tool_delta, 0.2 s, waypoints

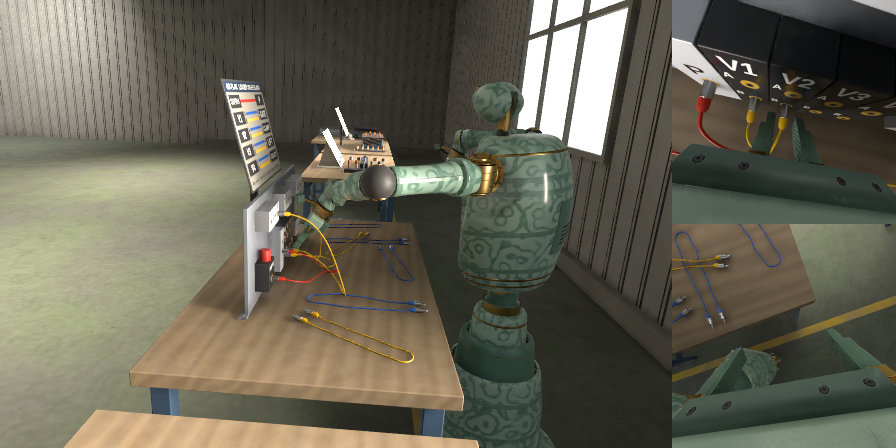R 450 361 1991, -40 91 9, 20 -1 98, 110. L -107 478 1477, -56 83 4, 7 0 100, 25. Base. Camera 1429, 1 27 96, 100 -4 0

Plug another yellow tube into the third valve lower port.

R500500500 L503502468497500504500 B500500500
